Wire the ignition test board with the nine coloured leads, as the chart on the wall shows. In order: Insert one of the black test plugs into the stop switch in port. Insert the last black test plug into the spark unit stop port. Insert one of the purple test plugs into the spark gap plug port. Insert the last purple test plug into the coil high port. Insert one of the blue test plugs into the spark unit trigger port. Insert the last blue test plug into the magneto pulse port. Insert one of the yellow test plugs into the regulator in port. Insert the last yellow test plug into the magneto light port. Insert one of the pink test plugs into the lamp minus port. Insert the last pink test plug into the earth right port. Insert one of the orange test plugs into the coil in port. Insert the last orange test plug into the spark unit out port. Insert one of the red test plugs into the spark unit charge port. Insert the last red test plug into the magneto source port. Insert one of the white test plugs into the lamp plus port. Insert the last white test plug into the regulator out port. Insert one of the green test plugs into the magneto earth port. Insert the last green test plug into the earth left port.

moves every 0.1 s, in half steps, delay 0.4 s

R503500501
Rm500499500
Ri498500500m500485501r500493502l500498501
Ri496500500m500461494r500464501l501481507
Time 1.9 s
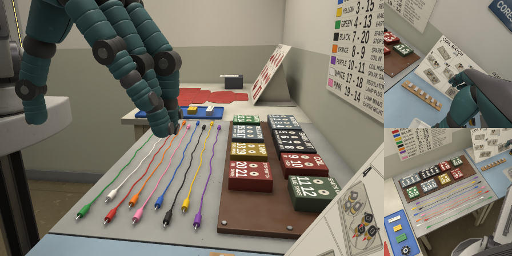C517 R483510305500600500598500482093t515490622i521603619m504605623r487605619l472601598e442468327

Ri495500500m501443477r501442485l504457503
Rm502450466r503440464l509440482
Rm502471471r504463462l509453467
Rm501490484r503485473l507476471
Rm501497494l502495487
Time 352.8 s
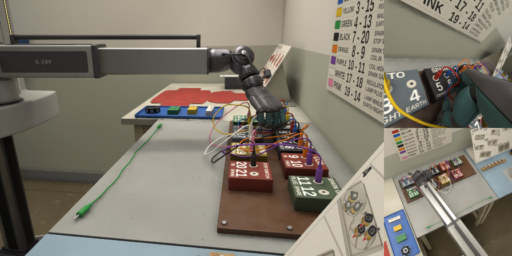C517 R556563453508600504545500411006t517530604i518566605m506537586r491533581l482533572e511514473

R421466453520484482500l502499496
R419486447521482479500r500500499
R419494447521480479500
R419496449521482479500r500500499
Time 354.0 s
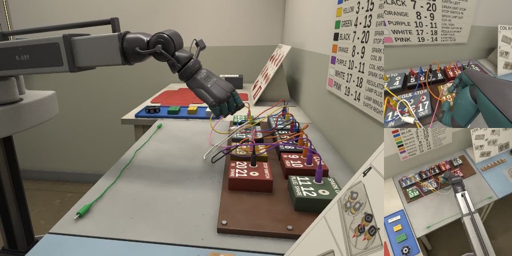C517 R521544432532585542570508429006t517530604i518566605m506536587r491532579l482533570e459504436

hold
hold
R503500501
hold
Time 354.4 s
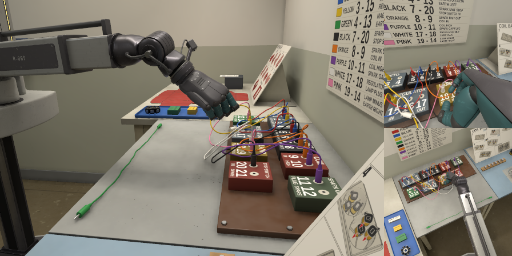C517 R518544430533583545573508432006t517530604i518566605m506536587r491532579l482533570e456505433

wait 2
R516500517497504503500i500499500
R532500536494508507500t500503499i500497498m500499498r500499498l501500499
R547500553491510509500t500501500i500499500m500499500r500500499l500500501
R556500565488512512500m500500501l500500501
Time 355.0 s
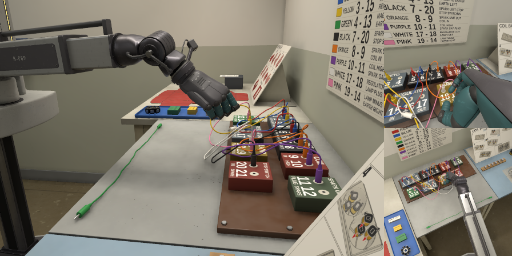C517 R519544431533583545573508432006t517530604i518566605m506536587r491532579l482533570e456505433

R564500572484514514500m500501501
R567498575484516514500
R568498577484516514500
R567500575484514514500
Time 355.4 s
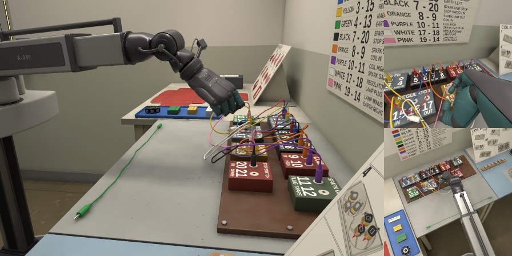C517 R524544438532586540569508428003t517532603i518564604m506536586r491531578l482532570e463503441

R567506575486514513500
R564514572486514513500
R555516563488512512500
R547516553490510511500
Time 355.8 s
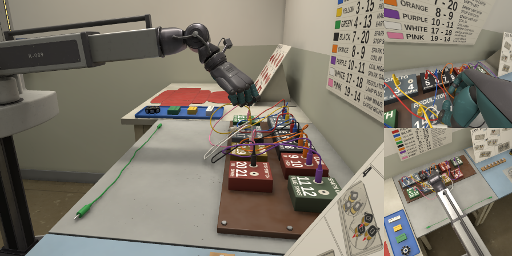C517 R538544453526593526559506419004t517531604i518565605m506536587r491532578l482532570e481500462

R537514542491508509500
R527510530494506505500
R514504516
R505500502
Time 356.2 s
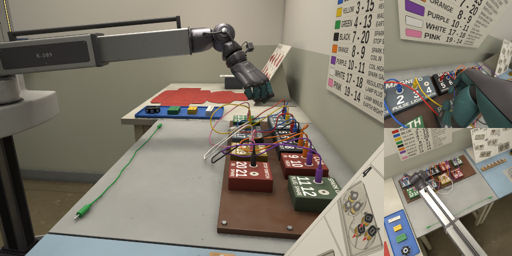C517 R551546469519597514550502413004t517531604i518565605m506536587r491532578l482532570e499501482

R501500497500500500500
hold
R499502498
R498518496
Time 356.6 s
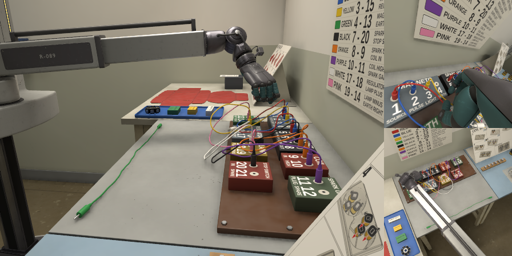C517 R557549476515599508545500411004t517531604i518565605m506536587r491532578l482532570e508502492

R498536495500502500500
R498540495
R498532496
R501518497
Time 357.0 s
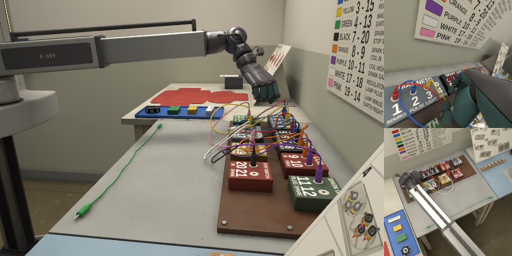C517 R557549476515599508545500411004t517531604i518565605m506536587r491532578l482532570e508503492

R501504497
hold
Rt500501500i500498499
Rt500505500i501495499
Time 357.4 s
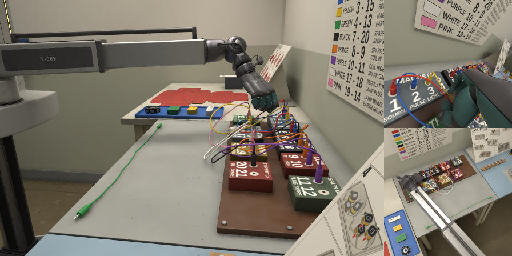C517 R557557476515599507545500411004t517531604i518565605m506536587r491532578l482532570e508509492

hold
Ri500496499
Ri500496499
Rt500501500i500496499
Rt500502500i500496499
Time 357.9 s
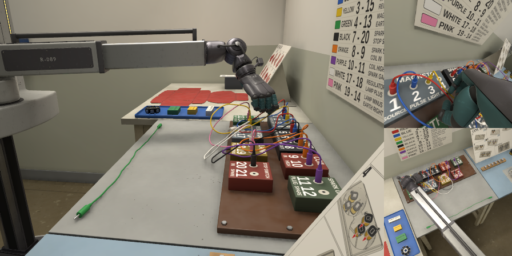C517 R557557476515599507545500411002t517533604i518563604m506536587r491532578l482532570e508510491

Rt500503500i500496499
Rt500504500i500496499
Ri500496499
Rt500503500i501496499
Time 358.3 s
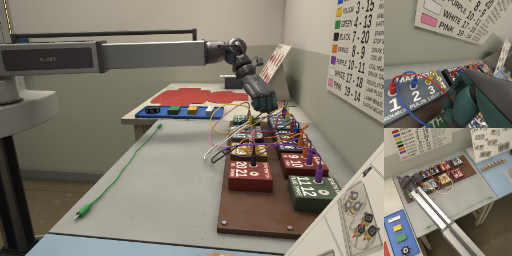C517 R557557476515599507545500411000t517536604i519557603m506536587r491532578l482532570e508510491

Rt500503500i501495498
hold
Rt500500499i500499498
Rt501503497i501495496m500499499r500499498l501500499
Rt501508494i502491493m500498496r500499496l501499496
R500500500t502511493i503489492l502499496
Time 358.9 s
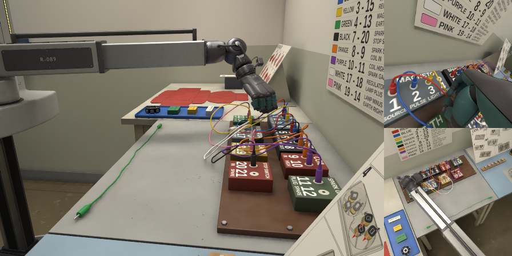C517 R557557476515599507545500411000t517540604i520554603m506537587r491532578l482532570e508510491

R502500505m500498496r500499496l502499496
R508500512m500498496r500499496l502500496
R511500519m500498496r500499496l501499496
R512500525m500499496r500499496l501499496
R512500525m500499496r500499496l500499496
R512498525m500499496r500499496
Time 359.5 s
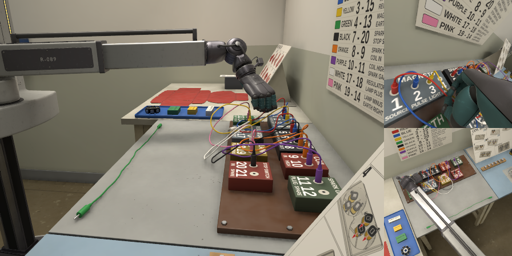C517 R557557477515599507545500411000t518541603i520551602m506534582r491530574l483531565e509510492

R510498522m500499496r500499496l500500498
R507500516m500499496r500500496
R506500508m500500496r500500496l501501499
Rl500501499
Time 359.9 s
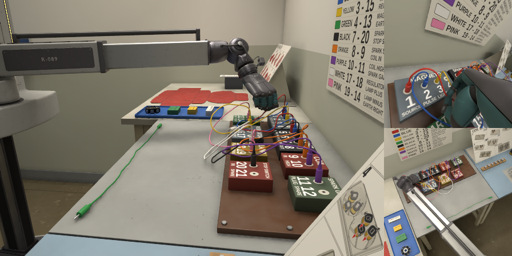C517 R560557482515599507545500411000t518541603i520551602m507533577r492529570l483530560e511510497

Rm500501498r500500497
Rm500501498r500500497
hold
Rm500500499
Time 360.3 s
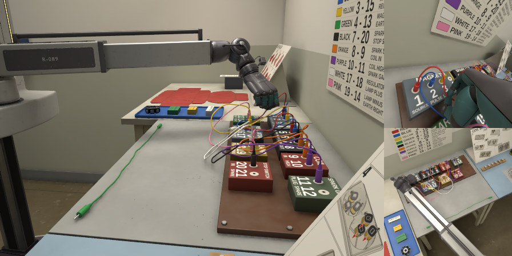C517 R561557486515599507545500410000t518541603i520551602m507532572r492529566l483531557e513510500

R499498498
R498498496
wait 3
R502500505
R506500513i502491493
Rt501505497i501496497m500500503r500501502l501500503
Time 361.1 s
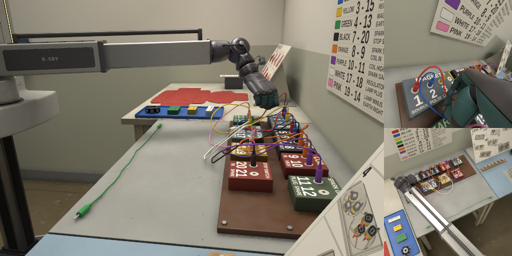C517 R561557485515599507545500411000t518541603i520551602m507533570r492528564l483531556e513510500

Rt500497500i499505501m500502510r500500503l500500505
Rt499492502i498512503m500502510r499501509l499501512
Rt500490501i498513503l499501508
Rt500492501m500501503
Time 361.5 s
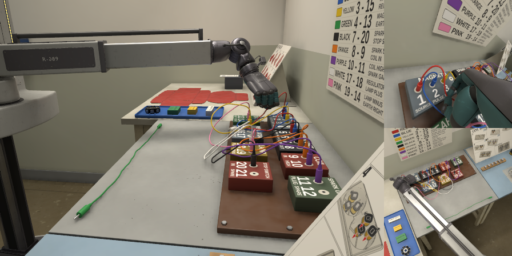C517 R562557487515599507545500411000t518541603i520552602m507533570r492528564l483531556e513510502

Rt500497500i499503500m500501503r500501503l500501502
Rr500501503l500501502
Rm499501503r500501503l500501502
Rm499501503r500501502l501500504
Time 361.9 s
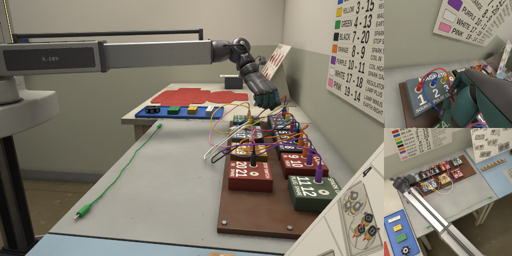C517 R562557487515599507545500411002t517532604i518563605m507535580r491530574l482531566e513510502

hold
Rm500501502l500500501
Rm500500502l500500501
R501494497m500500502
R501474497
R497454493
R480450476499504503500
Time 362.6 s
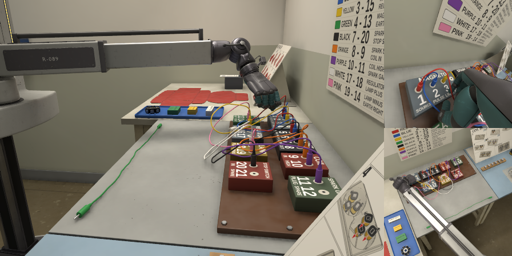C517 R562557487515599507545500411005t517531604i518565605m506536585r491531578l482532570e513510502

R463456453499508507500
R449470433496510511500
R439482420495512513500
R435486415495514513500
